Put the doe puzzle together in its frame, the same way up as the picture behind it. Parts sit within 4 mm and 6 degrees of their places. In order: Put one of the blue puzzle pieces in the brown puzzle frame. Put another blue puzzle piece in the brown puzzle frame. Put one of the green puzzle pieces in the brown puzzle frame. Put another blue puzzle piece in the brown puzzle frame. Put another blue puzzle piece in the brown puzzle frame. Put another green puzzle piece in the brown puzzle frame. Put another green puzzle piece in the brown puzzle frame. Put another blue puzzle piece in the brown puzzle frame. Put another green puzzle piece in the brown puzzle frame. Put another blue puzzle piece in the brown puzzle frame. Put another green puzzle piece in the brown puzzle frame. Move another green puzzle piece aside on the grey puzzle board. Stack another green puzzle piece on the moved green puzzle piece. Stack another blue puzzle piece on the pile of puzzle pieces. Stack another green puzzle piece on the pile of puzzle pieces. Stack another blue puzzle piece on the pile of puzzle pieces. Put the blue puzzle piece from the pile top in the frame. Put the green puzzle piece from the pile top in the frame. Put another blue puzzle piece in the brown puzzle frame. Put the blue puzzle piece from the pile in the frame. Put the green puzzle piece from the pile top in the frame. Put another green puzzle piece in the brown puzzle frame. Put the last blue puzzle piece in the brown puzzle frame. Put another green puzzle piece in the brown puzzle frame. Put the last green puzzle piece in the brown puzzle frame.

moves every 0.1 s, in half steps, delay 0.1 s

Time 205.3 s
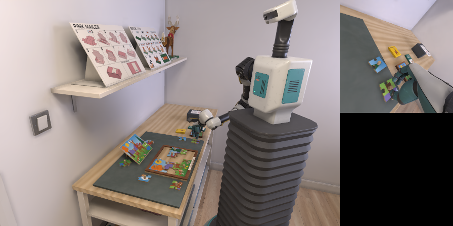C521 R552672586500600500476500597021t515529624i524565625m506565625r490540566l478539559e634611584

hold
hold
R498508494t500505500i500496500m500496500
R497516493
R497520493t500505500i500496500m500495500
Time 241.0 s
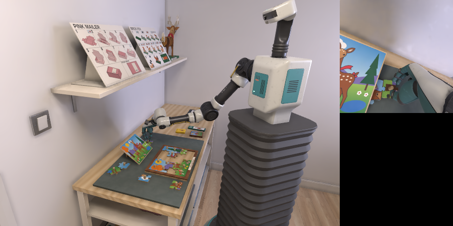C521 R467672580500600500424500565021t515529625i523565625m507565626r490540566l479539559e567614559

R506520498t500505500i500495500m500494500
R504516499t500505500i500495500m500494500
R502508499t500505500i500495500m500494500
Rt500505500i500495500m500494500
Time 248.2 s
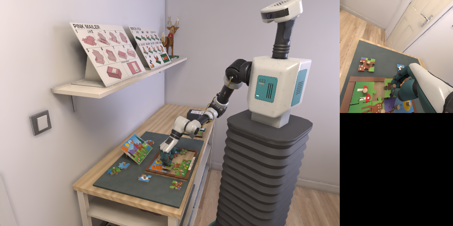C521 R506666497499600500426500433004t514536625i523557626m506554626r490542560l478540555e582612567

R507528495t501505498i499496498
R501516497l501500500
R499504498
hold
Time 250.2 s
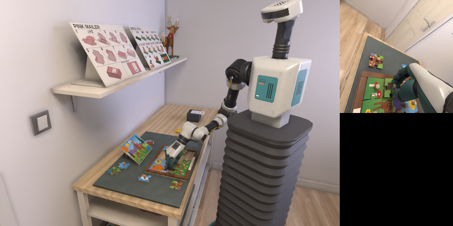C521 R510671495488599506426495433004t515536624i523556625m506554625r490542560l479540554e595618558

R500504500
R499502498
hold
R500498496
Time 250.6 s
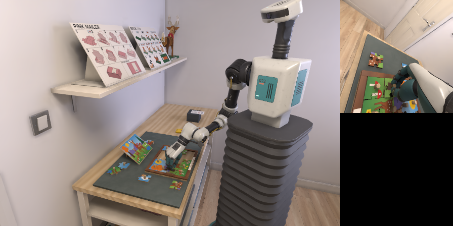C521 R510673496487599507426495433004t515536624i523556625m506554625r490542560l479540554e596618557

hold
R503498497
R501498497
hold
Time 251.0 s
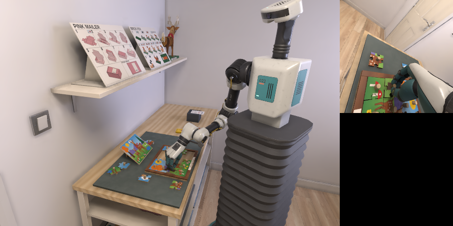C521 R510673495487599507426495433004t515536624i523556625m506554625r490542560l479540554e596619557

hold
R497500499497500497500
R497500499495500493500
R498500501495498491500
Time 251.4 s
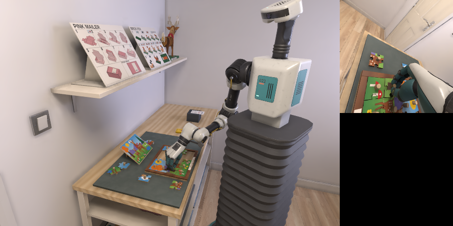C521 R510673495488599506426495433004t515536624i523556625m506554625r490542560l479540554e596618557

hold
R499498498497500497500
R501498497
R500498500497500497500
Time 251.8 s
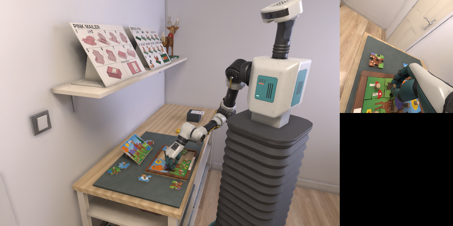C521 R509673496492600503426496433004t515536624i523556625m506554625r490542560l479540554e593617560

R498498501
R496498500499500496500
R497500497
R499498496499500498500
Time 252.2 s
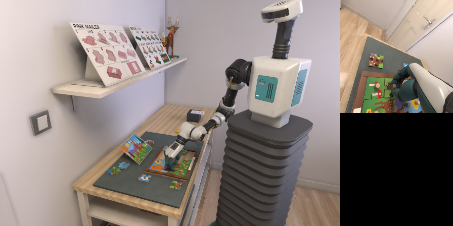C521 R509673496493600501426496433004t515536624i523556625m506554625r490542560l479540554e592616561

R500498496497500499500
R501500497497500497500
R499504498
R500506500499500498500
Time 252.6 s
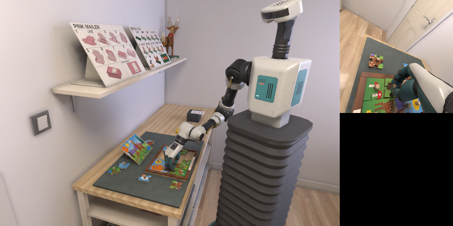C521 R509673496495600500426496433004t515536624i523556625m506554625r490542560l479540554e591616562

R499504498
hold
R499500498
hold
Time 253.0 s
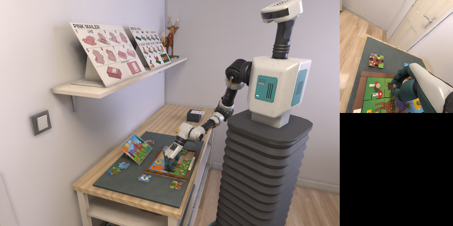C521 R509675496496600499426497433004t515536624i523556625m506554625r490542560l479540554e590616562

hold
Rt500503500i500498500m500499500
Rt499500500i500499500m500500501
Rt500498500i500502500m500502500
Rt500496500i500504500m500505500
Rt501492499i500508499m500511499r500499501l500500501
Rt501494500i500507500r500500502l500499502
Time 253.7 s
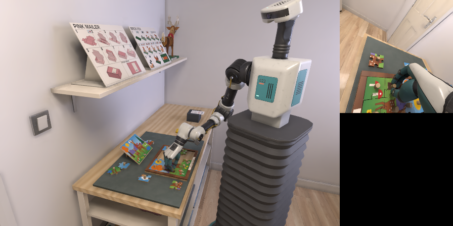C521 R509675496496600500426497433008t514534624i524558625m506556625r490542560l479540554e590616562

Rt500497500i500504500m500506500r500500502l500498503
Rr500500502
R499484496r499500502l500500502
R495462498l500500502
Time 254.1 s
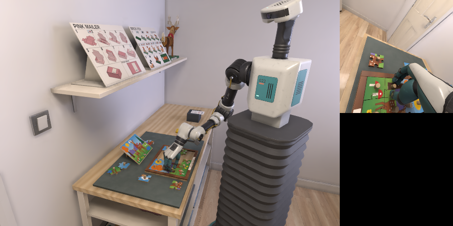C521 R509675496496600499426497433021t515529624i524565625m506565625r491541563l479538557e590616562

R469454503500510500500r500500502
R428466512500530500500
R396484518503548501500
R383494518508558504500r500499501
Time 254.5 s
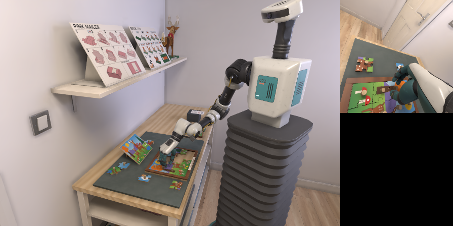C521 R503668497496600500420497440021t515529624i524565625m506565625r490541565l478539559e584614564

R380496517510562505500
R380496517512562504500
R381498519513562501500
R382498521513562501500
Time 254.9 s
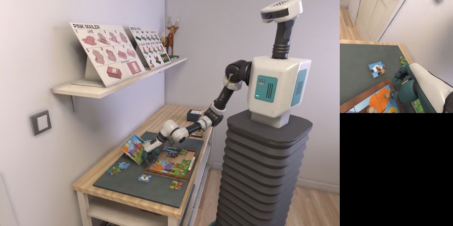C521 R476668502496600508402498480021t515529624i524565625m506565625r490540566l478539559e571619550

R384498520511562500500
R389498518509558501500
R397496517506554500500
R409498515504544500500
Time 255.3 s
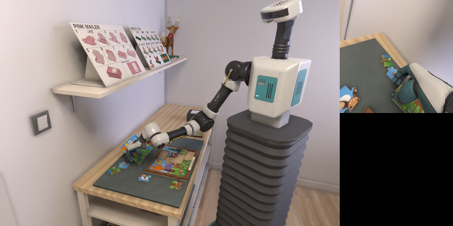C521 R454668507502599514402499521021t515529624i524565625m506565625r490540566l478539559e554618530

R420500515503536501500
R448514509503522501500
R475524503
R497522499
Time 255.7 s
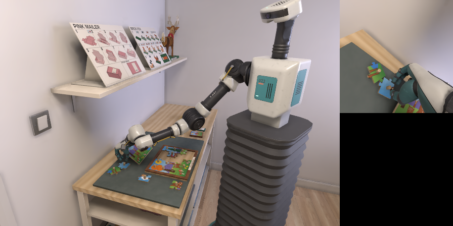C521 R440670509506599515409499542021t515529624i524565625m506565625r490540566l478539559e538609514

R502508499
hold
hold
hold
hold
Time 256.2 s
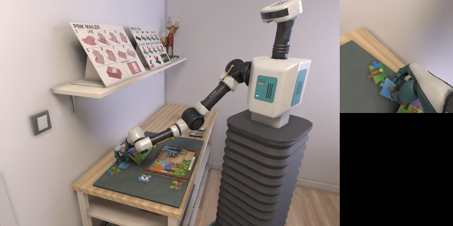C521 R439672509505599515409498541021t515529624i524565625m506565625r490540566l478539559e536607512

hold
R504494500
hold
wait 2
R506506504t500505500i500496500m500495500
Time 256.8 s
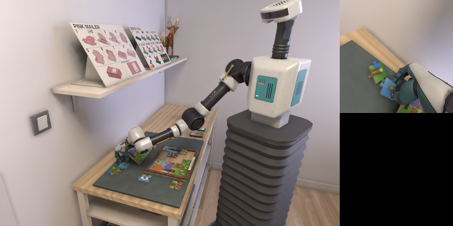C521 R439672509505599515409498541021t515529624i524565625m506565625r490540566l478539559e536607512

R507514508498500501500
R507520508t500505500i500495500m500495500
R503514503t500505500i500495500m500495500
R502506499t500504500i500495500m500495500
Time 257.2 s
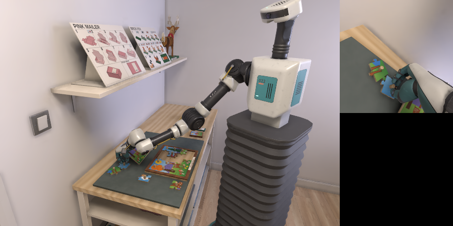C521 R440676511505599515409498541011t515534624i524560625m506560625r490540566l478539559e537608512

R504502499t500505500i500495500m500495500
R504498500t501500500i500499500m500495500
Rt501502499i500498499m500499499
Rt501506498i499496499m500498499r500500499l501501499
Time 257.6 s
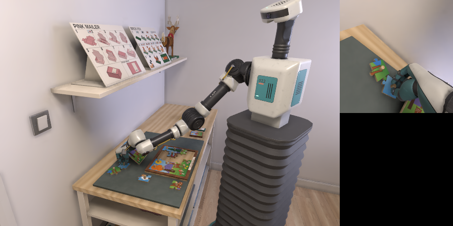C521 R440677511505599515409498541005t515536625i524557626m506555626r490540566l478539559e536607512

R503498501t501508498i499496499r500500497l501501498
Rm500498499l501500497
R503496501r500500497l500500497
R503490501r500500497
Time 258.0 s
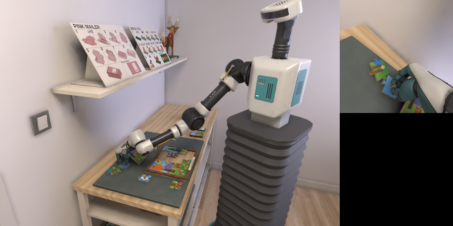C521 R440677511505599515409498541004t515537625i524556626m506555625r490540563l479539557e536607512

R504484499l500501498
R500484487
R496484478r500501498l500501499
R499470479
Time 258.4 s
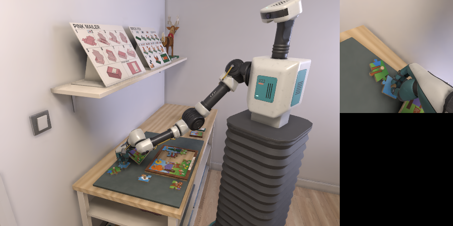C521 R440675509505599515409498541004t515537625i524557626m506555625r490540560l479540554e537608512

R509452490500498500500
R529450498500484500500
R547462500500470500500
R562476500500452500500
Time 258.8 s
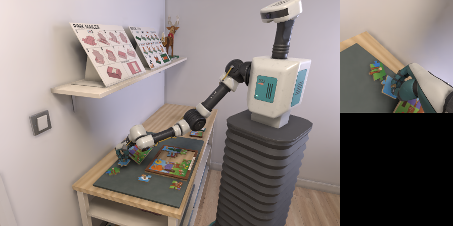C521 R442668507504599515406498535004t515537625i524557626m506555625r490541559l478540554e539610515

R567484503500432500500
R569492508500416500500
R567496513500410500500
R563498521500406500500
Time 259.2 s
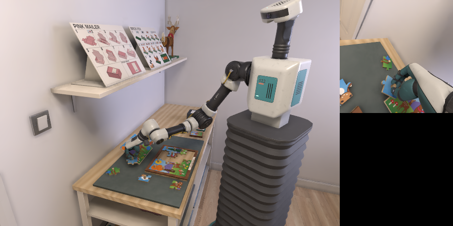C521 R455666509496599516401498489004t515537625i524557626m506555625r490541559l478540554e552617535

R559498527499408498500
R556496530499410498500
R550496530497416499500
R544496533498420501500
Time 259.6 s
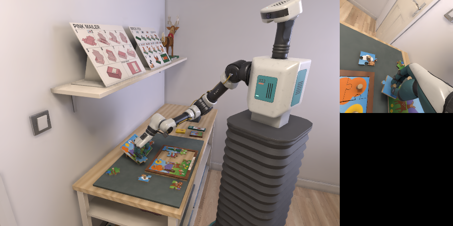C521 R466666514488599511425499434004t515537625i524557626m506555625r490541559l478540554e557607563

R538496533500428500500
R533496530499436498500t500506498l500500499
R528496530499440498500
R525496531499442498500
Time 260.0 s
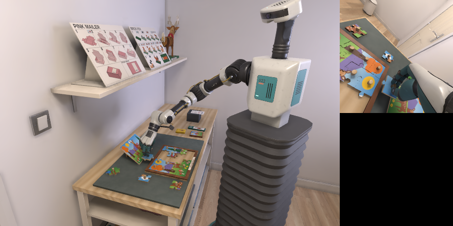C521 R474666520485599505465499406004t515537624i524557626m506555625r490541559l478540554e552588578

R525496531500442500500
R528494534500438500500
R533494541500430500500
R534494545499420498500
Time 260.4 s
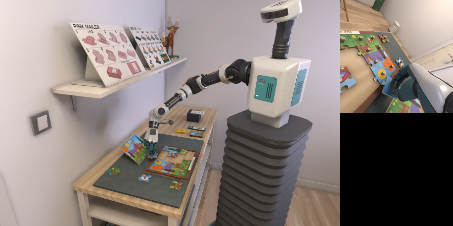C521 R480666526484599498505499400004t514537624i524557626m506555625r490541559l478540553e545577581

R537494548499412498500
R542494548499410498500
R544494548500410500500
R545498545500414500500
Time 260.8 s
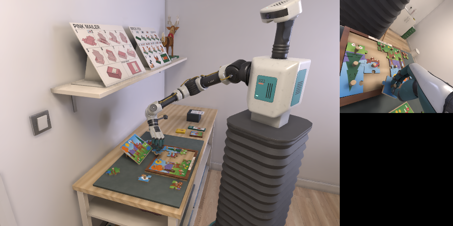C521 R488666535488599489560499420004t514537624i524557626m506555625r490541559l478540553e543579578

R545502541502424499500
R540512534501444497500
R527524522502470499500
R512530510502490499500
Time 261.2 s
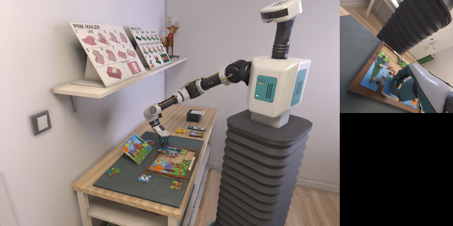C521 R496667542494599485589499454004t514537624i524557626m506555625r490541559l478540553e544584575

R503522501
R499510498
hold
hold
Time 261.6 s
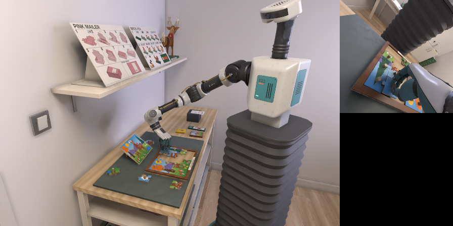C521 R497672543495599485591498458004t514537624i524557626m506555625r490541559l478540553e545589572

hold
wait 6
R499496498502502495500
R496496495507504489500
R496500495507504489500t501505499i499496498
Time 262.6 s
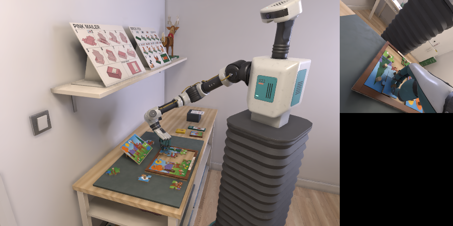C521 R497672543496599486590498457004t514537624i524557626m506555625r490541559l478540553e545590572

R500502496
R503502497
R501500497
hold
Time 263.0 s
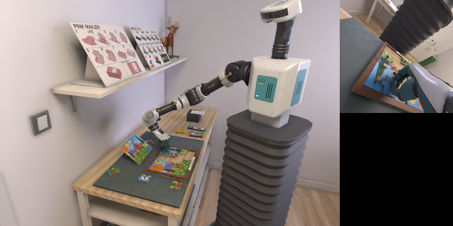C521 R497673543500599488590495456004t514537625i524556625m506555625r490541559l478540553e544593568

hold
R504498499
R504498500
hold
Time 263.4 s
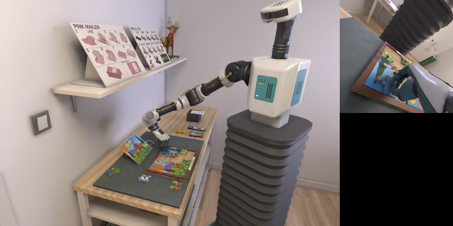C521 R497673543500599489590495456004t514537625i524556625m506555625r490541559l478540553e544593567

R500496500
hold
R499498496
R502498495
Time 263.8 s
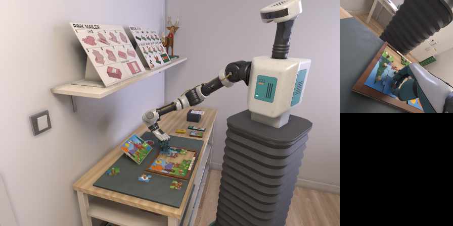C521 R496673543500599488590495456004t514537625i524556625m506555625r490541559l478540553e544593567

R505498496
R506498498
R504502500
R503502501
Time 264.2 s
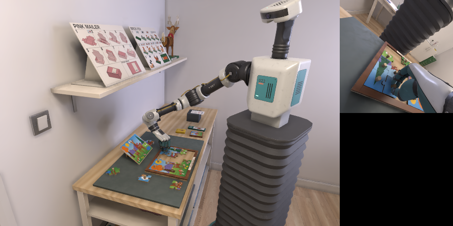C521 R497674542500599489590495456004t514537625i524556625m506555625r490541559l478540553e544594567

R502504499
hold
hold
hold
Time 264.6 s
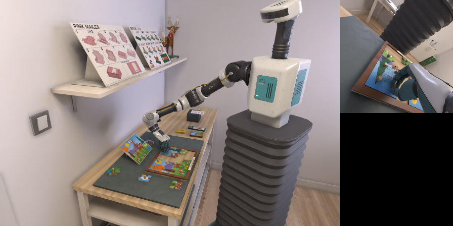C521 R497675543500599488590495456004t514537625i524557626m506555625r490541559l478540553e544595566

Rt501504499i500498500m500499500
Rt500501500i500499500m500499500
Rt500498500i500502500m500502500
Rt500496500i500504500m500504500
Rt500492500i500508500m500509500r500500501l500500501
Ri500508500m500509500r500500503l500500503
Rt501496500i500504500m500506500r500500504
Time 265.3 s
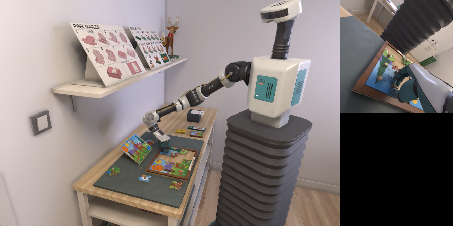C521 R497675543500599489590495456016t514531625i524562626m506561625r490541559l478540554e544595566

Rm500502500l500500503
hold
Rr500500502l500500502
R502486499
R502462499r500500502
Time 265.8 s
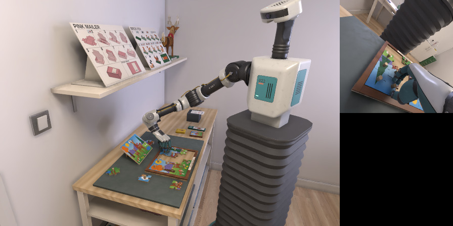C521 R497675543500599488590495456021t515529625i524565626m506565625r490541563l478540557e544595566

R495436498r500499502l501499502
R479420491
R457424482500510500500l501499501
R433450474500534500500
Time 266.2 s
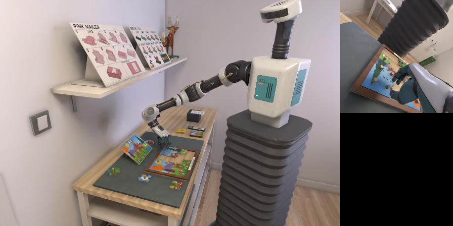C521 R495665542500599489590495456021t515529625i524565626m506565625r490540566l479539559e542587572

R419478473500560500500
R420496474501578497500
R427498481502590499500
R435498486502594499500
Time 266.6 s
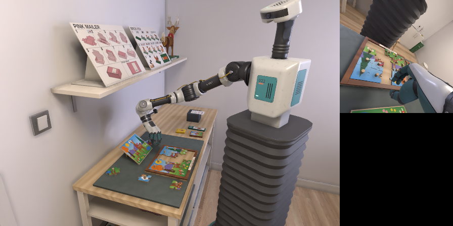C521 R482659538497599489574495433021t515529625i524565626m506565625r490540566l479539560e537587566

R442496494503596501500
R451496499503596501500
R456496503502594499500
R463496505502590499500
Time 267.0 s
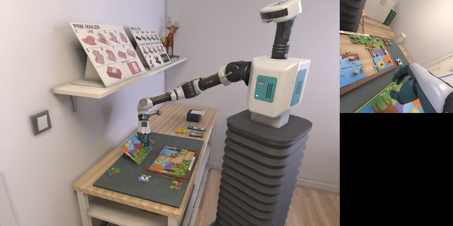C521 R468659536493600495512496401021t515529625i524565626m506565625r490540566l479539560e538582572

R469496507501586497500
R478498510501578497500
R483498513500568500500
R489498511500558500500
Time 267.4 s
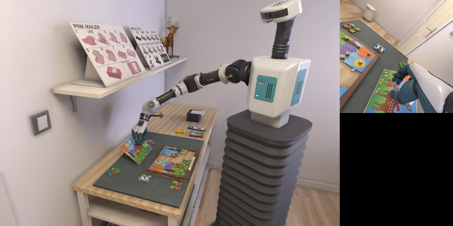C521 R461659539494600500455497411021t515529625i524565626m506565625r490540566l479539560e541574579

R491496510500552500500
R495496510499548498500
R496498512499546498500
R496496512500550500500
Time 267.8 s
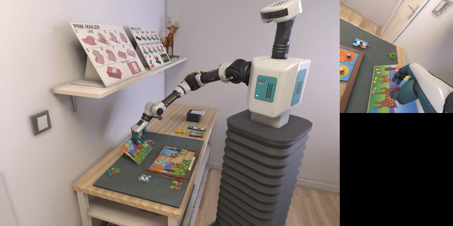C521 R458659541496600502426498433021t515529625i524565626m506565625r490540566l479539560e544572582

R497496514500554500500
R499496520498560501500
R499496526497566499500
R502496533497578499500
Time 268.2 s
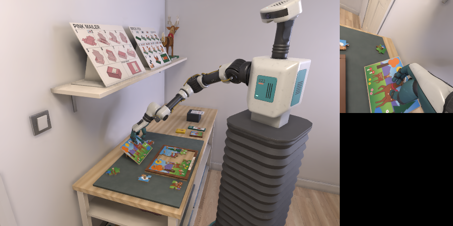C521 R457659545497600502407498463021t515529625i524565626m506565625r490540566l479539560e548576583

R504494539497588499500
R508494544498594501500
R512494549498596501500
R517496551498596501500
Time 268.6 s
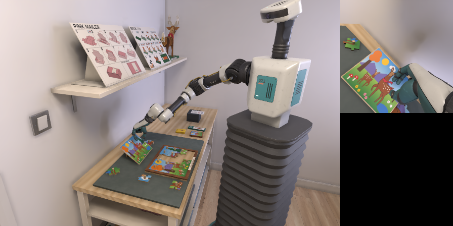C521 R458659553499600501402499519021t515529625i524565626m506565625r490540566l479539560e550581582

R520498554497596499500
R524498557497596499500
R526498559500594500500
R530500563500592500500
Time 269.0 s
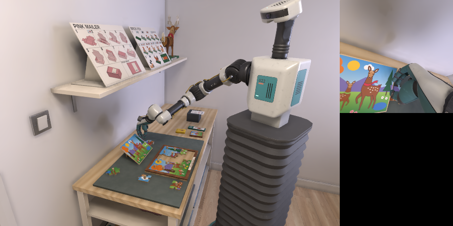C521 R461659563500600500434500575021t515529625i524565626m506565625r490540566l479539560e551588577

R535512564499582498500
R533534558499552498500
R527554543
R516556526
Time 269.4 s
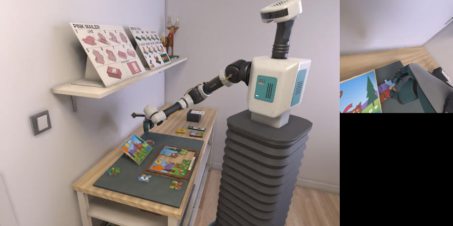C521 R467662576499600499481500598021t515529625i524565626m506565625r490540566l479539560e549592573

R506544511
R502522499
R500506496
hold
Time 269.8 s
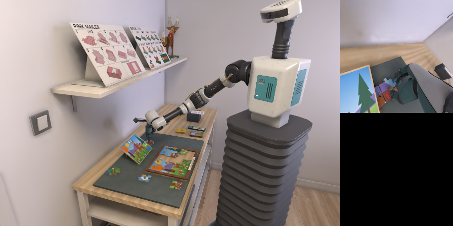C521 R469672579500600499482501598021t515529625i524565626m506565625r490540566l479539560e551598569

hold
hold
R501508497t500506500i500494500m500495500
R500518496
